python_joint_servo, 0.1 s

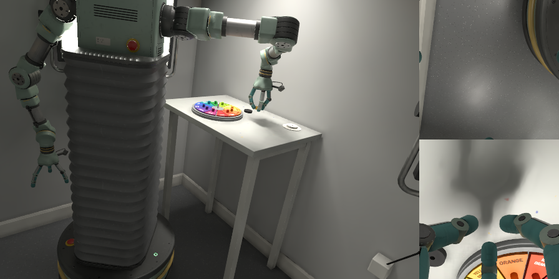R joints 68 103 -92 108 -115 78 44, 246 -583 928, 0 1 -100, -50 87 1, 27, tips 0 -22 146, 18 11 147, -19 11 146. L joints 7 41 -91 57 -163 19 -25, 106 387 456, 0 0 -100, 0 -100 0, 142, tips 0 82 147, 71 -41 147, -71 -41 147. Torso joints 434. Base. Camera -1107 -372 1288, 92 0 -38, 5 -99 13
right.servo_j([1.187, 1.801, -1.605, 1.894, -1.998, 1.365, 0.762])
right.gripper.move(0.027)
right.move_thumb(0.000, -0.022, 0.146)
right.move_index(0.018, 0.011, 0.147)
right.move_middle(-0.019, 0.011, 0.146)
left.servo_j([0.120, 0.719, -1.586, 0.994, -2.842, 0.336, -0.441])
left.gripper.move(0.142)
left.move_thumb(0.000, 0.082, 0.147)
left.move_index(0.071, -0.041, 0.147)
left.move_middle(-0.071, -0.041, 0.147)
torso.move(0.434)
base.move(0.000, 0.000, 0.000)

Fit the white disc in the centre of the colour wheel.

right.servo_j([1.164, 1.813, -1.602, 1.683, -1.892, 1.331, 0.507])
right.move_thumb(0.000, -0.021, 0.146)
right.move_index(0.019, 0.010, 0.146)
right.move_middle(-0.018, 0.011, 0.146)
left.servo_j([0.120, 0.720, -1.585, 0.995, -2.844, 0.338, -0.440])
